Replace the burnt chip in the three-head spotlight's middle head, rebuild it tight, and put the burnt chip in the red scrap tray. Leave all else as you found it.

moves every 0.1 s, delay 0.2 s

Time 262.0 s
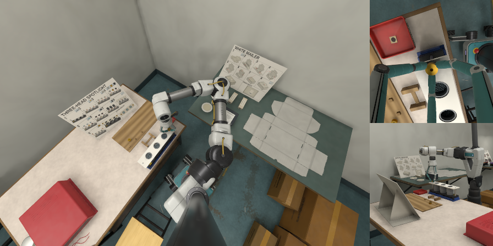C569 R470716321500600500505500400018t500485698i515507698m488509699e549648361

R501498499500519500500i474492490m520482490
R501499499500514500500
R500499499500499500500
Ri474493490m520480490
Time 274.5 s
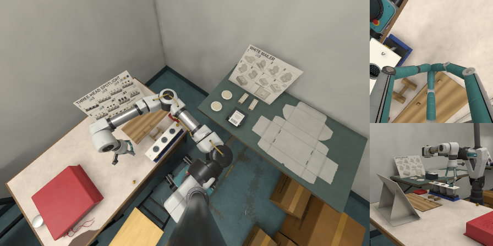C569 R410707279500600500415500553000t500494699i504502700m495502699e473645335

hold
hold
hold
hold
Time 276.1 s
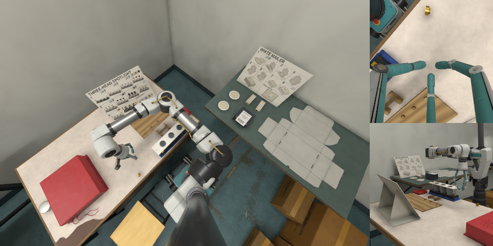C569 R412713270500600500410500543037t500474699i521513700m479511699e472648333

R502528442500483500500
R502532450500486500500t500501500m501500500
R502534459500488500500i499499500
R502535472499492500500
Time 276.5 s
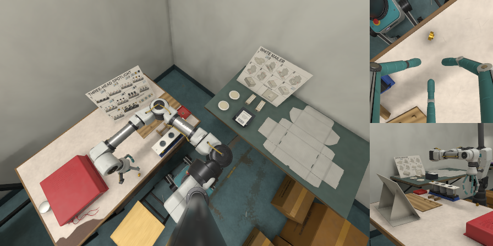C569 R413722253500600500403500526046t500470699i525515699m474514699e463653324

R501532483
R501523491
hold
hold
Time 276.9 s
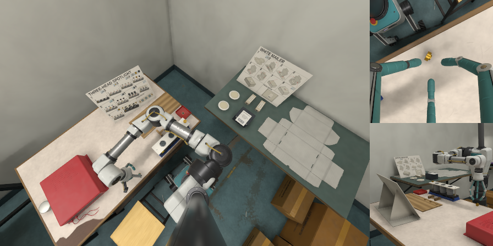C569 R414732244501600500402501517044t500471699i525514699m475514699e460658320

hold
hold
hold
R500505499500499500500
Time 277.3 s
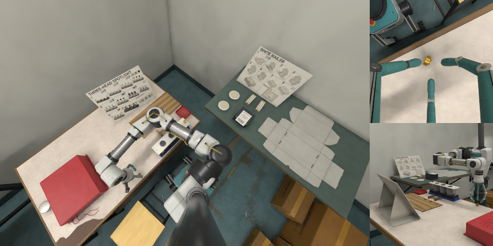C569 R414734244500600500401500517044t500471699i524514699m475514699e460659319

R500511499501498500500
R500517499
R500518499
R498513499
R496507500
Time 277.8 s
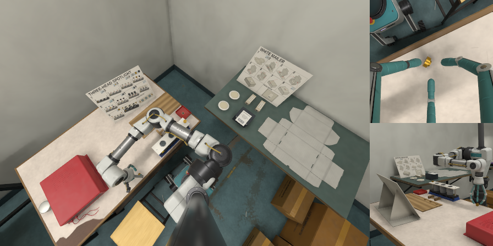C569 R414739244500600500401500515044t500471699i524514699m475514699e460661319

R494503500
R493501500
R493500499
R493499499
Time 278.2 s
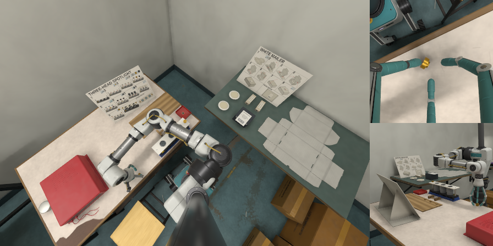C569 R412741244500600500401500515044t500471699i524514699m475514699e460662318

R493499500
R494499500
R496499500
hold
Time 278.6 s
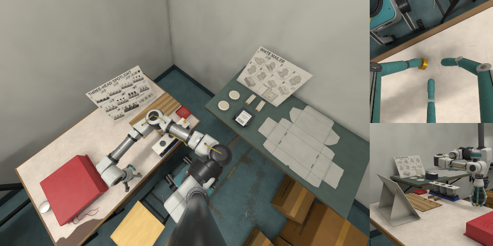C569 R410741244500600500401500515044t500471699i524514699m475514699e459662317

hold
hold
hold
R505501500
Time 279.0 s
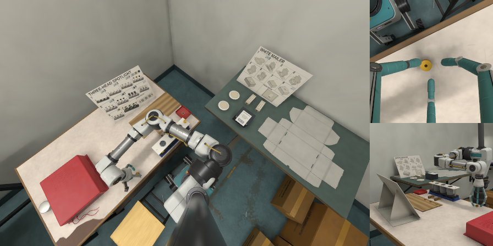C569 R409741244500600500401500515044t500471699i524514699m475514699e459662317

R510504500
R511507501
R508509500
R503507499
R501504499
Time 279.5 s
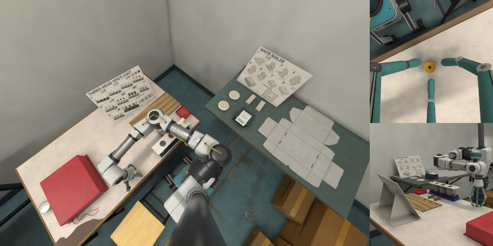C569 R412742245500600500401500515044t500471699i524514699m475514699e460663319

hold
Rt500501500i498499500m502499500
Rt500503500i496498500m504498500
Ri496498500
Rt500503500i496497500m504498500
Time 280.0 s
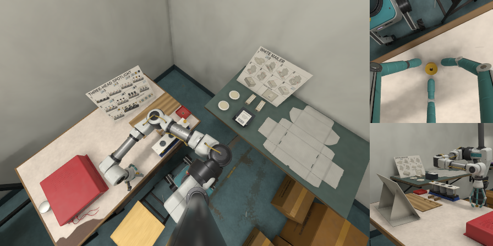C569 R412744245500600500401500515043t500472699i524514699m476513699e460664319

Rt500503500i496497500m504498500
Rt500503500i496498500
Rt500503500i496498500m503498500
Rt500503500i496498500m503498500
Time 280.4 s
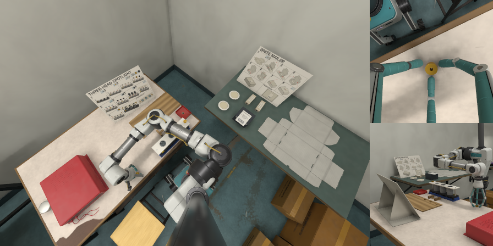C569 R412744245500600500401500515032t500476699i518510699m481511699e460664319

Rt500503500i496498500m503498500
Rt500503501i496497500m503498501
Rt500503501i496497500m503498501
Rt500504500i501500500m504498500
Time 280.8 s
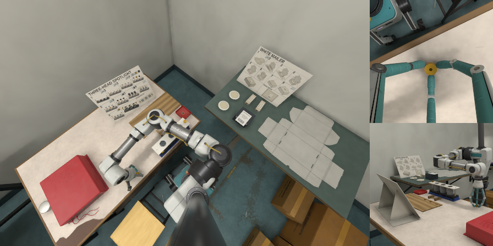C569 R412744245500600500401500515024t500480699i514508699m484509699e460664319

Rt500503499i495497498m505498498
Rt500508497i488493495m512494495
Rt500510496i484491494m513492494
Ri485492495
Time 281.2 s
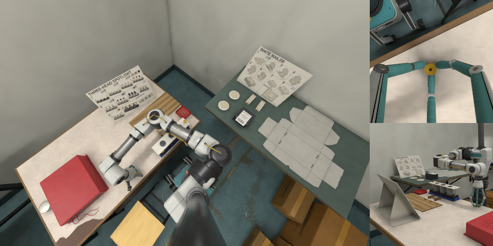C569 R412744245500600500401500515020t500481699i513508699m486508699e460664319

Rt500509497
Ri486492495
hold
hold
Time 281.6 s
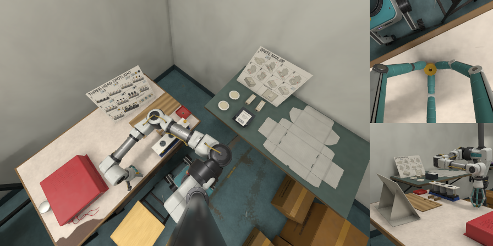C569 R412744245500600500401500515019t500482699i512507699m486508699e460664319

R500490499
R501479500500499500500
R505462504500496500500
R511451510500493500500
R520444519500490500500
R527443528500488500500
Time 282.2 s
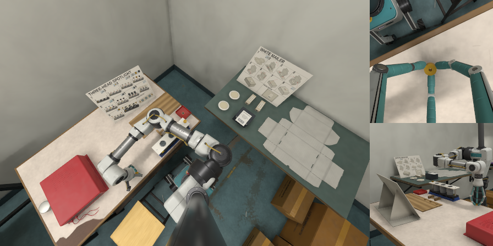C569 R413737246500600500401500513019t500482699i512507699m486508699e461659321

R534445535500488500500
R539449540500487500500i486492494m514492495
R543454544500488499500t500511497i484490493m516491494
R545459546500487499500t500513496i482489492m517490493
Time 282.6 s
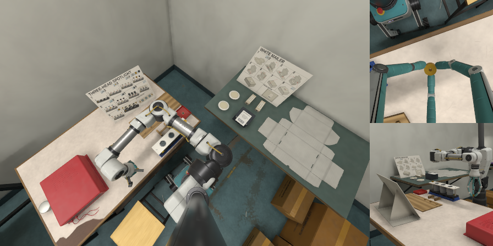C569 R421720254499600500400499501019t500482699i512507699m486508699e470650331

R546463548501488499500i481489492m518490493
R547468548501487499500
R546474547501488499500
R543481543500489499500
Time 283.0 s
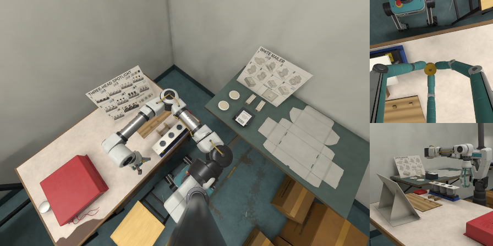C569 R434707269499600500401499488019t500482699i512507699m487507699e485645344

R534491534500491499500t500511497i484491494m516491494
R524500524500494499500t500509498i486492495m514493495
R514504513501496499500i487492495m513493496
hold
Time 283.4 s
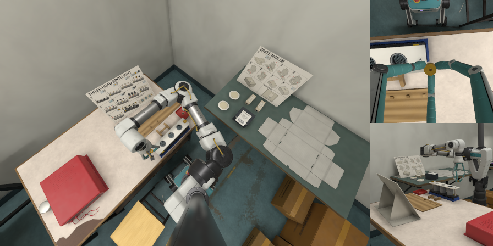C569 R447702282499600499403499476019t500482699i512507699m486507699e500645353

hold
hold
hold
R499507499
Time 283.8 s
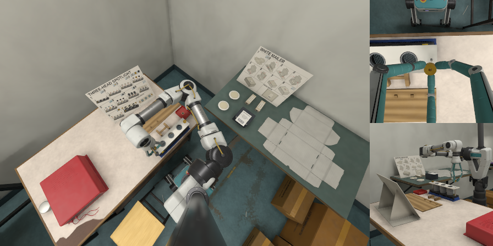C569 R449703284500600500403500474019t500482699i512507699m486508699e502646353

R499515498
R499523498
R499525498
R499522498
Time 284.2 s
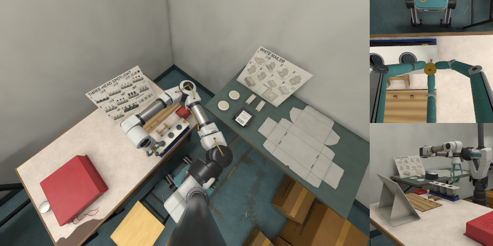C569 R449707284500600500403500474019t500482699i512507699m486508699e501648353

R500518498
R500513498
R500510498
hold
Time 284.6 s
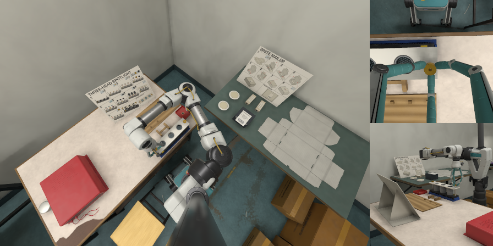C569 R449713284500600500403500474019t500482699i512507699m486508699e502652354

hold
hold
hold
R500500499500524500500i485492494m513492494e504497502
R500500500500547500500
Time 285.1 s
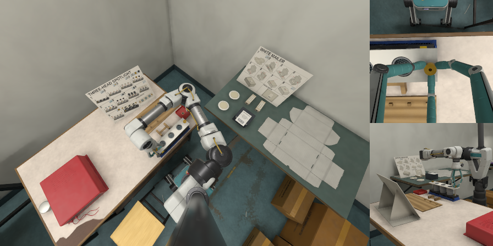C569 R449715284500600500403500474019t500482699i513507699m487508699e502653354

R499500500500567500500
R499500500500575500500
R500499500500578500500
R500499500500579500500t500512496i483492493m515490494e505496502
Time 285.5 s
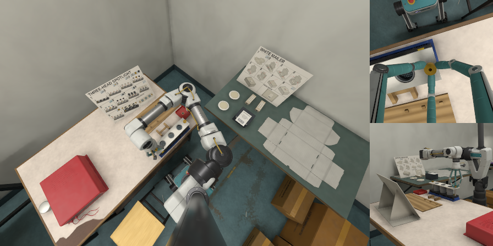C569 R449715284500600500402500520019t500482699i513507699m487508699e502651354

R500499500500579500500t500514495i481491492m517489493
R500499500500579500500t500515495i479490491m519488492
R501499500500579500500
R501499500500579500500e505495502
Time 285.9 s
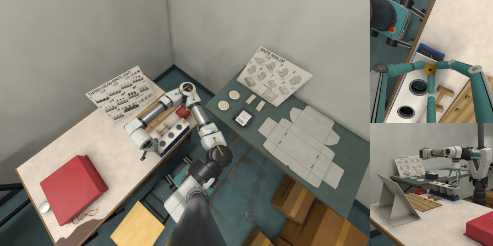C569 R449715285500600500449500586019t500482699i512507699m487507699e502650354

R501500500500580500500t500513496i482490493m518490493
R501500499501580500500t500515495i480489492m520489492
R501499499501580500500
R501499499501579500500
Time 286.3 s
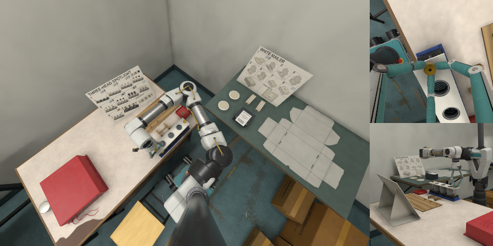C569 R449715285500600500531500595019t500482699i512507699m486507699e503648354

R501499499500579500500e505494501
R501500499500579500500
R500500499500579500500
R500500498500579500500
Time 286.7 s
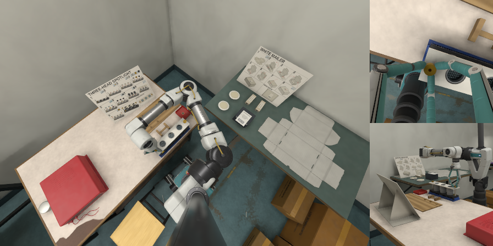C569 R450715285500600500592500540019t500482699i511507699m486507699e504647354

R500499498500580500500
R500499498501580500500e501493500
R500499498501580500500
R499500498501579500500
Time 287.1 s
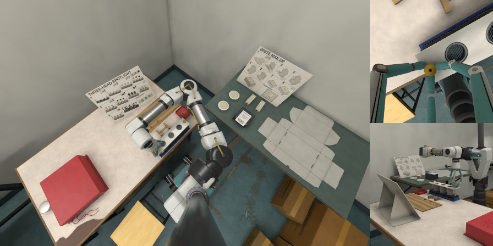C569 R450715284500600499591500458019t500483698i512507699m486508699e504645354

R499500498500579500500e502492500
R499500499500579500500t500510497i485491494m515490494
R499500499500579500500t500503499i495497498m505497498
R499500499500576500500t500499500i500501500m499500500
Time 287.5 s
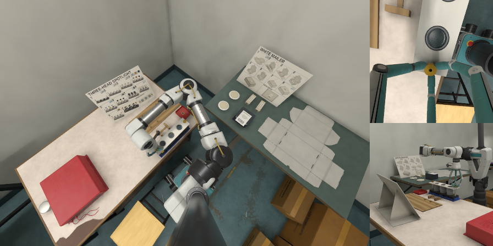C569 R450715284500600500528500404019t500483698i512508699m486508699e503642354

R499500499500556500500i501501500m499500500
R499499499500529500500t500498500m498500500
R499499499500491500500t500497500i501501500m498500500
R500499499500459500500m497500500e502504501
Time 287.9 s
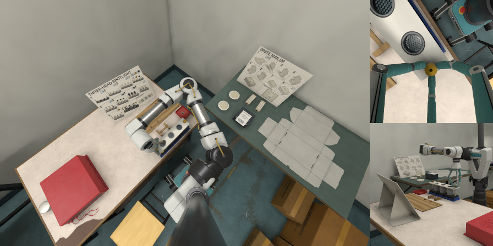C569 R449715284500600500456500410023t500481698i515509700m485510699e503641354

R500499499500437500500t500499500m498501500
R500499499500426500500t500502500
R500499499500423500500
R500499499501422500500e501508501
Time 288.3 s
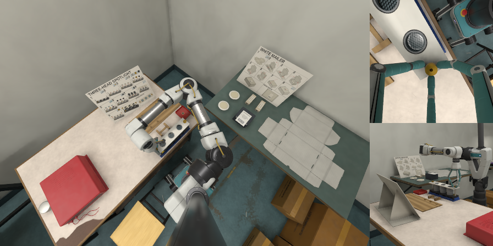C569 R449715284500600500493500400027t500479698i515510700m482510699e504642354

R500498500501422500500
R500498499501422500500
R500499499500421500500e502506501
R500499499500421500500
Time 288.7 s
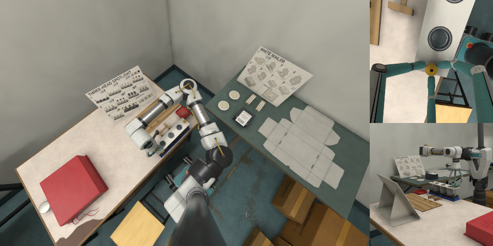C569 R449715284500600500569500428026t500481698i515510700m482510699e503645354

R500499499500421500500
R500499499500422500500t500499501i503501500m499501500
R500499498500422500500t500498501i504501500
R500499498500422500500t500498501e502506501
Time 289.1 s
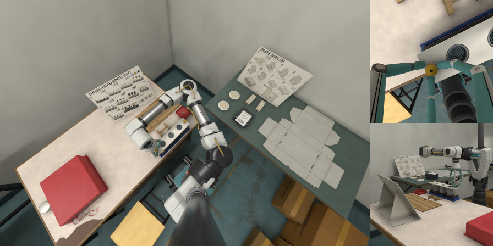C569 R449715284500600500600500504026t500481698i515510700m482510699e503646354

R500499498500422500500t500498500m499500500
R500499499500421500500
R500499499500421500500t500499500
R500499499500421500500
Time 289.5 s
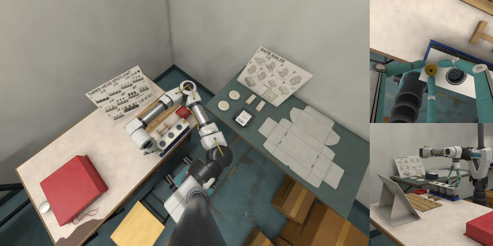C569 R449715284500600500565500576031t500478699i519511700m481511699e503648354

R500499499500422500500e502505501
R500499498500422500500
R500499499500422500500
R500499498500422500500
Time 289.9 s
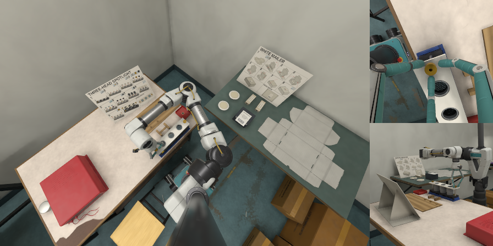C569 R449715284500600500486500599032t500478699i519511700m481511699e502650354

R500499499500422500500e503504501
R500499498500421500500
R500500498500421500500
R500500498500421500500t500502500i497499500m502499500
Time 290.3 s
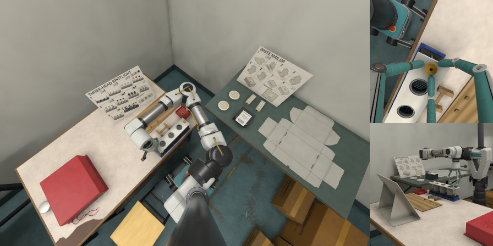C569 R449715284500600500417500556032t500478699i519511700m481511699e502651354

R500500499500422500500t500505500i495498500m504498500
R500499499500426500500m504498500e502503501
R500499499500445500500t500505500i496497500m504498500
Rt500505500i500499500m504498500
